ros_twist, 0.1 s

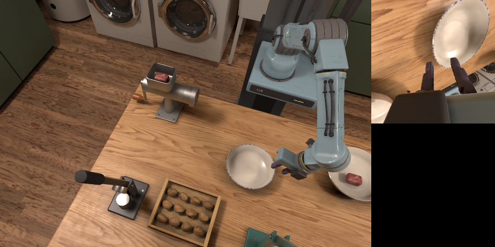R 632 97 96, 1 -38 -93, 0 -93 38, 32. Base. Camera 1078 -82 959, -49 -19 -85, -35 94 0

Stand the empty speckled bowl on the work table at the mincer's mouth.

twist: {linear: {x: 0.005, y: -0.052, z: -0.125}, angular: {x: 0.00, y: 0.00, z: 0.00}}
gripper: {position: 0.028}
cmd_vel: {linear: {x: 0.000, y: 0.000}, angular: {z: 0.00}}
